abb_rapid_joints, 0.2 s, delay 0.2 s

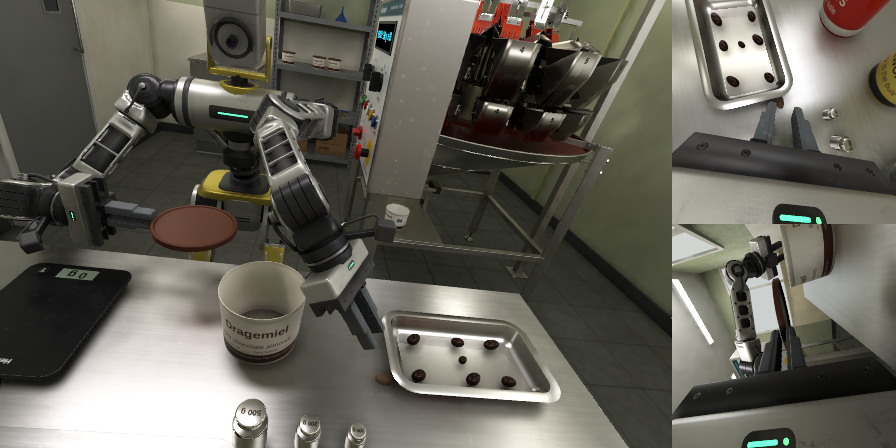R joints 37 27 -22 90 -64 67 28, 495 -54 1029, 7 100 0, 0 0 -100, 9. L joints 103 -21 119 42 30 60 58, 664 317 990, 26 57 -78, 90 -44 -2, 23. Torso joints 367. Camera 1008 204 1355, -86 10 -50, 2 99 15
T_ROB_R: MoveAbsJ [37.3,26.6,-21.8,90.4,-63.8,66.7,28.3], vmax, fine, tool0;
T_ROB_R: g_MoveTo 8.5;
T_ROB_L: MoveAbsJ [103.1,-20.7,119.1,42.0,30.3,60.0,57.7], vmax, fine, tool0;
T_ROB_L: g_MoveTo 22.9;
Set_torso [367.3];

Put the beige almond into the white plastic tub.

T_ROB_R: g_MoveTo 6.3;
T_ROB_L: MoveAbsJ [97.4,-18.7,116.0,35.6,29.8,62.5,67.7], vmax, fine, tool0;
